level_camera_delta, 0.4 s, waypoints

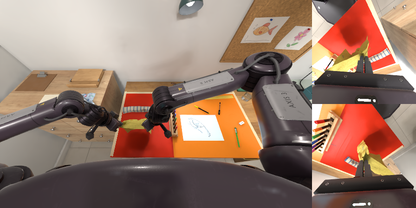R -32 548 234, -22 95 22, -71 0 -70, 2. L -202 547 234, 20 95 24, -77 0 64, 2. Base. Head 0 56. Camera 1528, 0 83 56, 100 0 0

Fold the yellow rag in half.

R500501497501500500498 L500501497500500500498 B500500500 E499500
